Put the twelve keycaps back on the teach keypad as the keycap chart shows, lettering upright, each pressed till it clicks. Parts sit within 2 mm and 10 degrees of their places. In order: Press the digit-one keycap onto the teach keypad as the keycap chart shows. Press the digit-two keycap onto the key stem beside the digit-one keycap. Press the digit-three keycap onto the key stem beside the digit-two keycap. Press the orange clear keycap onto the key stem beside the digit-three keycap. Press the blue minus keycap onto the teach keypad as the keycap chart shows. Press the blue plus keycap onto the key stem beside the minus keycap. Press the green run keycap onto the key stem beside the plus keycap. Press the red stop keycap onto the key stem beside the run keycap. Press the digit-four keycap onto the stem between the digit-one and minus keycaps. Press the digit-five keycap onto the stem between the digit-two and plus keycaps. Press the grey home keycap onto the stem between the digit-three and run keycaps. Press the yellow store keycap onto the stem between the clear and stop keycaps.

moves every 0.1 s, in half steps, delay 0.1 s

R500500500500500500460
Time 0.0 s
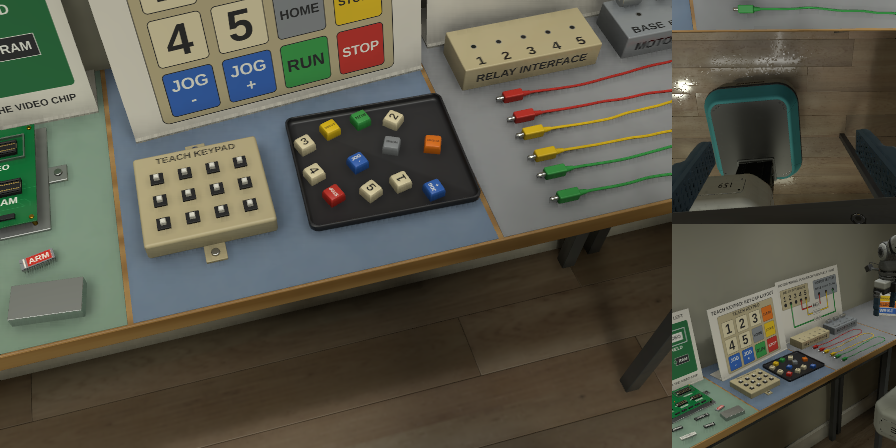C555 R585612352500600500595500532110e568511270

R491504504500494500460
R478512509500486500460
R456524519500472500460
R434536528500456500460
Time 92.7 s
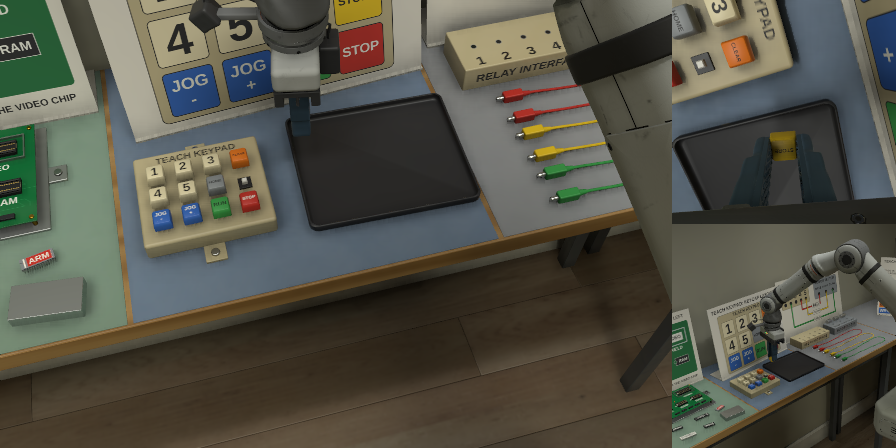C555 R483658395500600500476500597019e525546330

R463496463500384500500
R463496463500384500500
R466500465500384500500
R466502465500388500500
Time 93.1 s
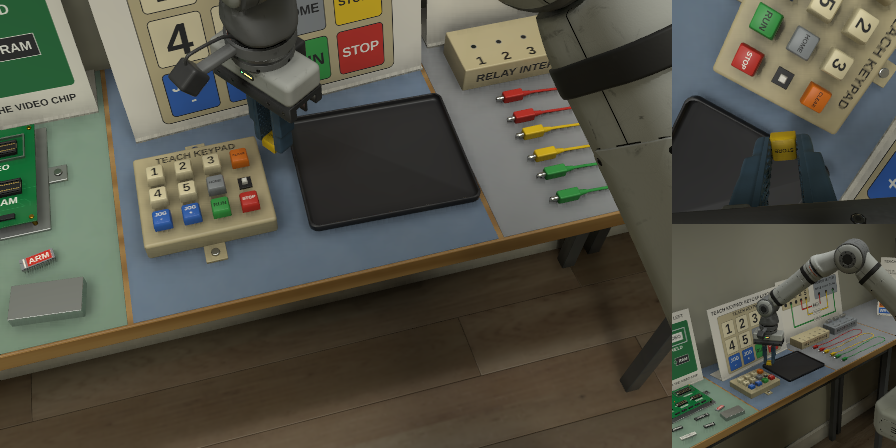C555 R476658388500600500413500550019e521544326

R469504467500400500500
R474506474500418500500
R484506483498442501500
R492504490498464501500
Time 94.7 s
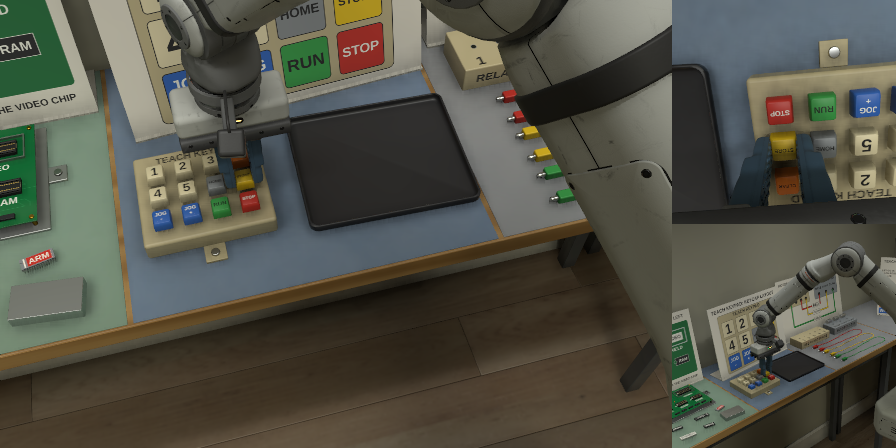C555 R469663380500600500403500475019e517546324

R502516499
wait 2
R502504499
R502494499
R499490503
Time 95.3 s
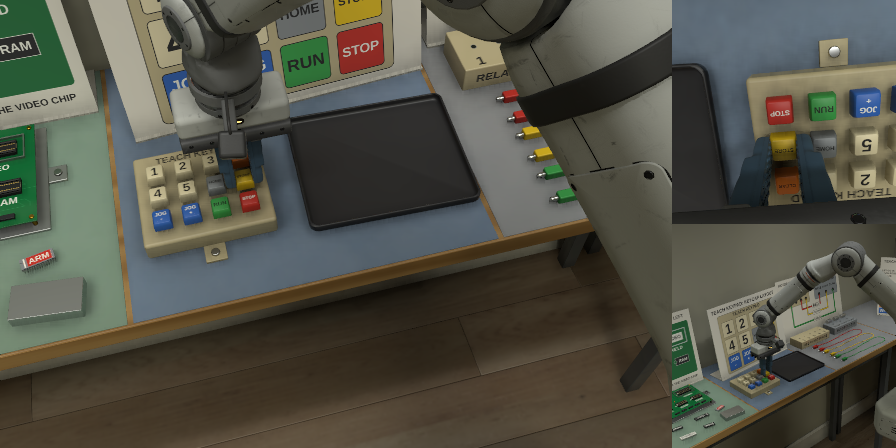C555 R469663380500600500403500475019e517546324

R499490507
R499498507
R500506504
R500510500
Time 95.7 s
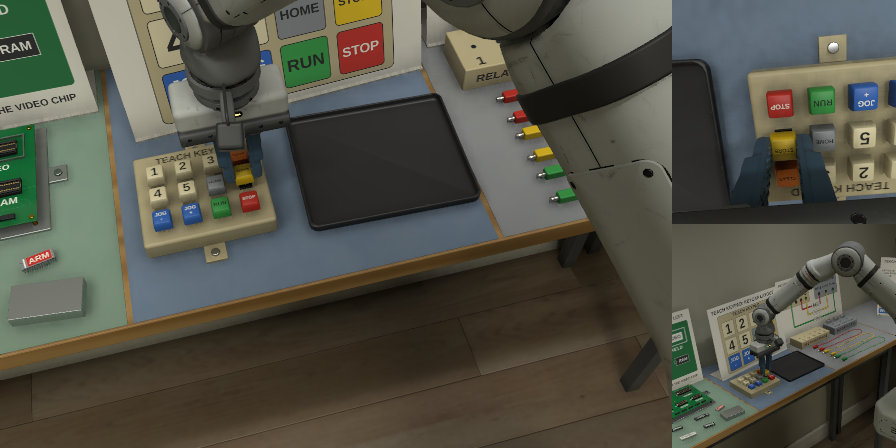C555 R469662381500600500403500475019e517546324

R499512498
R499514498
R500512500
hold
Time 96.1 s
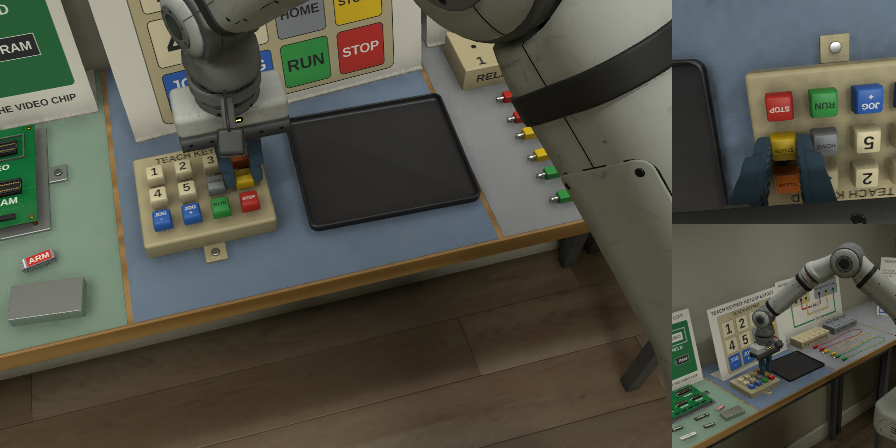C555 R469664381500600500403500475019e516547325

R500508500
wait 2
R500504500
R503500501500500500515
R503500501500500500504
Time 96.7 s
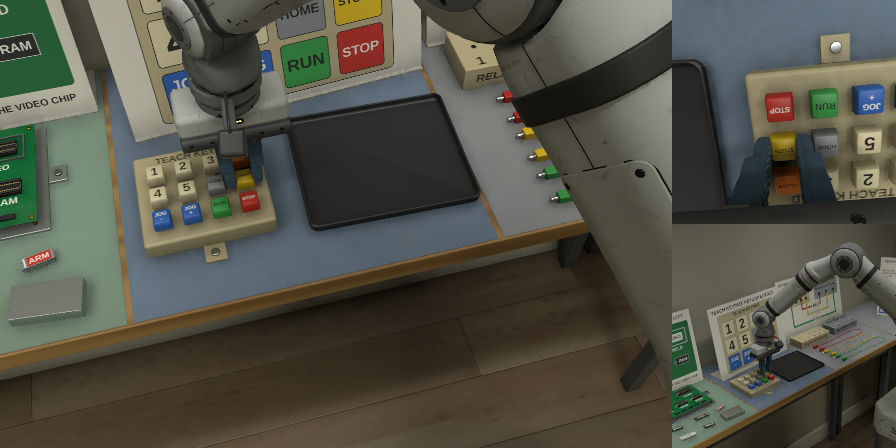C555 R469664381500600500403500475019e516547325

hold
R500500500
hold
hold
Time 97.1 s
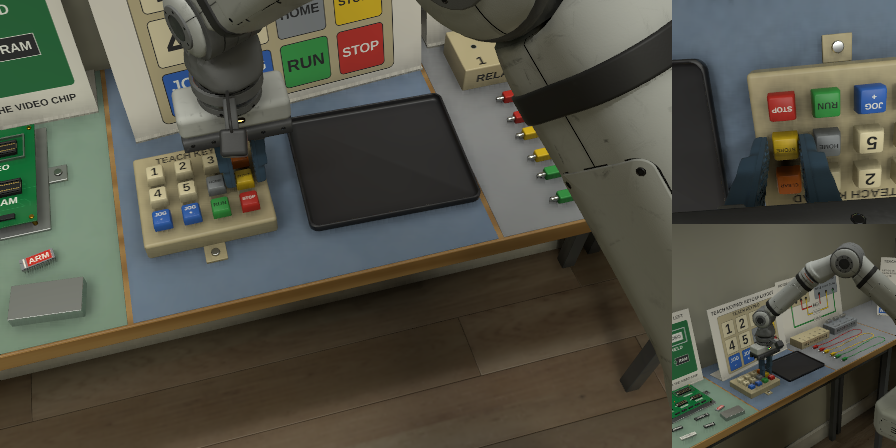C555 R469664381500600500403500475023e516547325

hold
hold
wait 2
R500484500
R498470501
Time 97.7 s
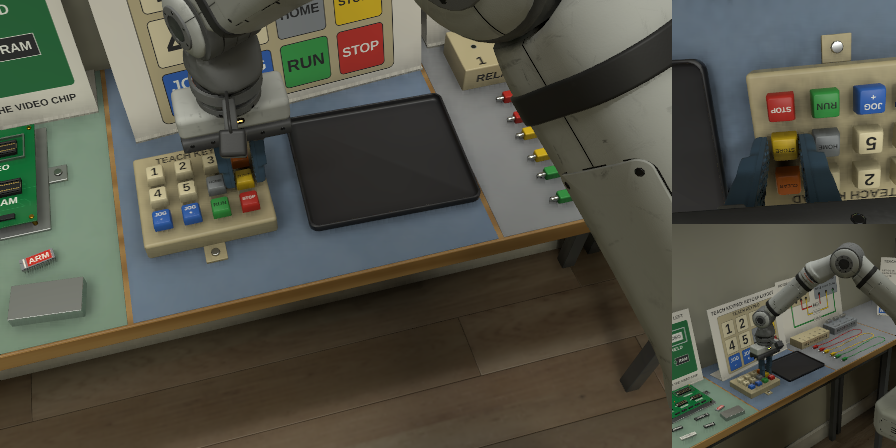C555 R469664381500600500403500475023e516547325

R492462501
R482464503500500500540
R467452509500500500540
R457436511500500500540
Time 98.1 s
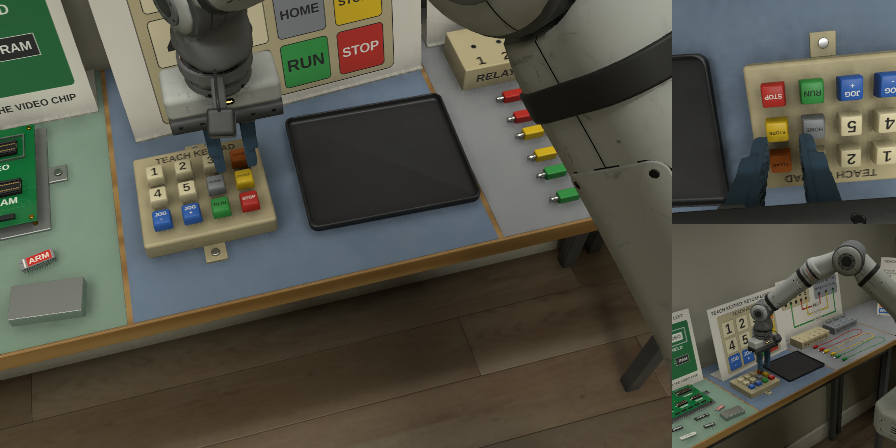C555 R467657381500600500403500475023e517545323

R452430514500500500540
R455438512500498500540
R466456508500500500540
R478472505500500500540
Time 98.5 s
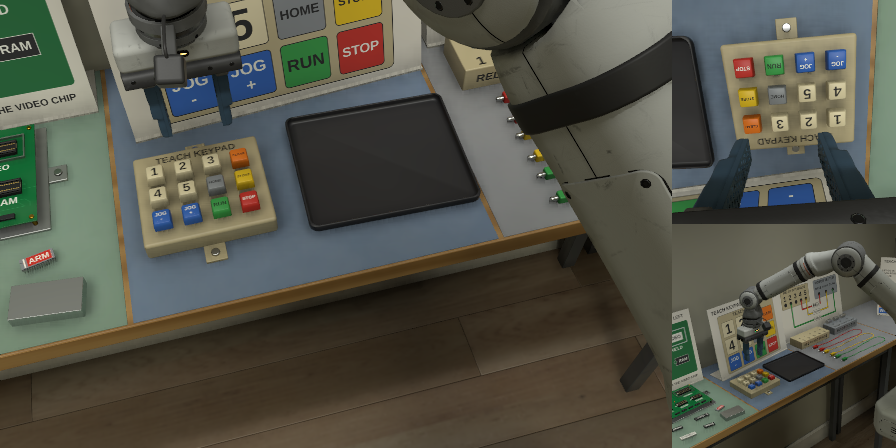C555 R457643384500600500403500475060e515545322

R490488502500500500540
R496496502500500500540
hold
hold
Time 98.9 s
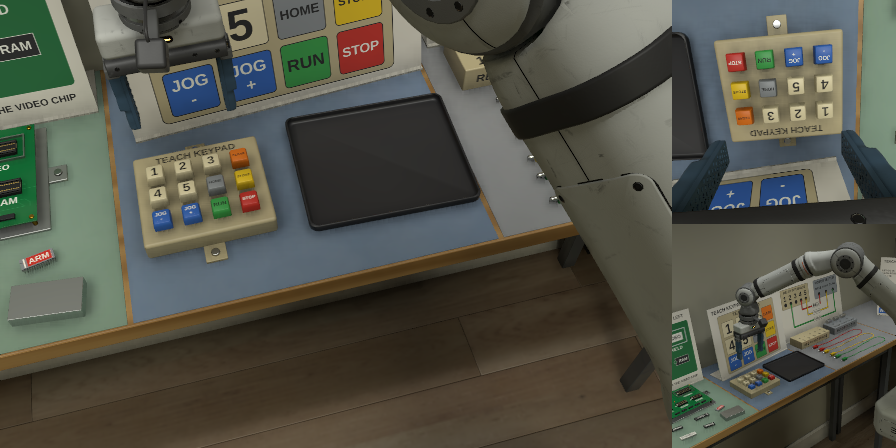C555 R456641385500600500403500475096e514546322

hold
hold
hold
hold
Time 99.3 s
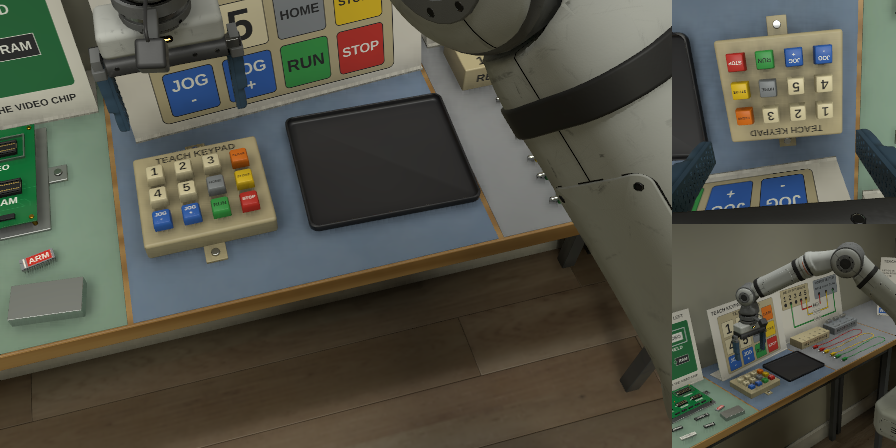C555 R456641385500600500403500475109e514546322

hold
R500500500
hold
hold
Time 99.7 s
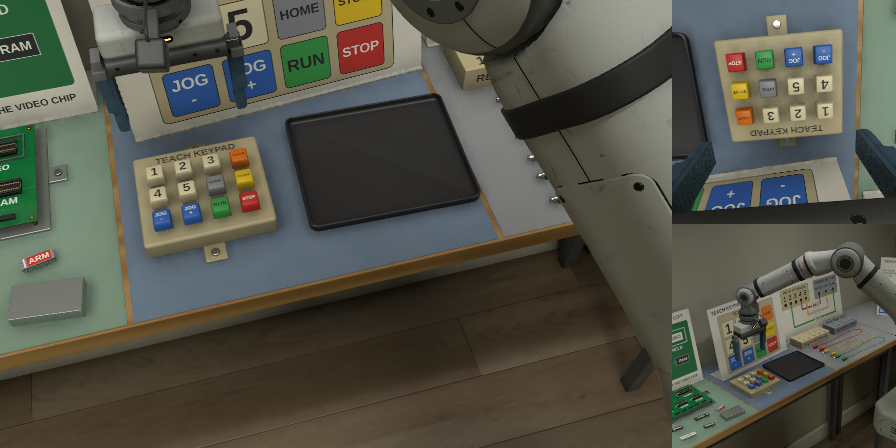C555 R456641385500600500403500475109e514546322

hold
hold
hold
hold
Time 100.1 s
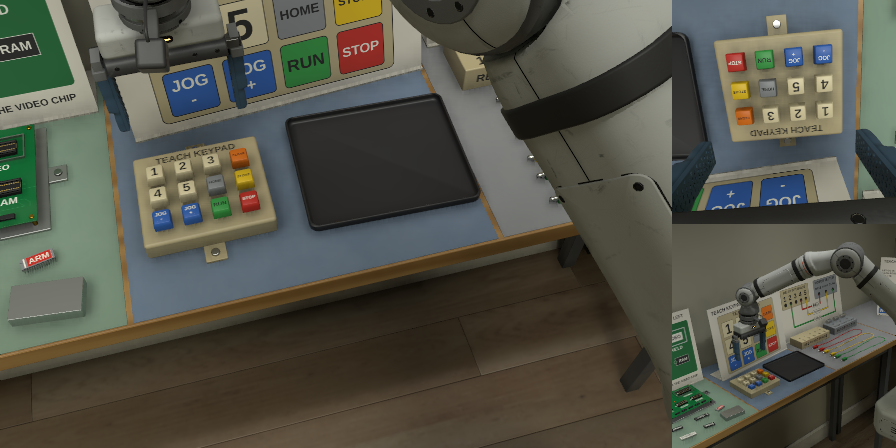C555 R456641385500600500403500475109e514546322

done
